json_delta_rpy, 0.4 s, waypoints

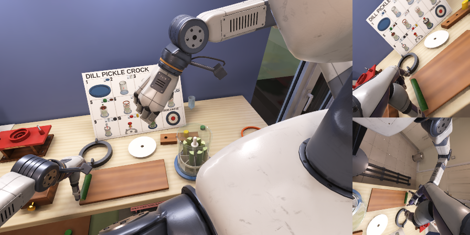R 400 111 301, 45 14 -88, -63 75 -21, 9, tips 15 30 124, 15 64 126, 7 44 74, -10 40 66, -21 39 59. L 469 365 55, 0 0 -100, -96 29 0, 71, tips 15 12 123, 15 -104 124, 6 -43 74, -10 -41 66, -21 -39 59. Base. Camera 2 203 621, 72 -29 -63, -39 -92 -2

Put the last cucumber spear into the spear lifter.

{"right": {"position": {"x": 0.1, "y": 0.0, "z": 0.0}, "thumb": {"thumb_x": 0.1, "thumb_y": -0.1, "thumb_z": 0.0}, "index": {"index_x": -0.1, "index_y": -0.1, "index_z": 0.0}, "middle": {"middle_x": -0.1, "middle_y": 0.0, "middle_z": 0.0}, "little": {"little_x": 0.2, "little_y": 0.0, "little_z": 0.0}}, "left": {"position": {"x": 0.2, "y": -0.1, "z": -29.6}, "thumb": {"thumb_x": 0.0, "thumb_y": -0.4, "thumb_z": 0.5}, "index": {"index_x": 0.0, "index_y": -2.0, "index_z": -0.3}, "middle": {"middle_x": 0.0, "middle_y": 0.0, "middle_z": 0.1}, "ring": {"ring_x": 0.0, "ring_y": 0.0, "ring_z": 0.1}, "little": {"little_x": 0.2, "little_y": 0.0, "little_z": 0.1}}, "base": {"forward": 0.0, "left": -0.2, "turn_left": 0.0}}
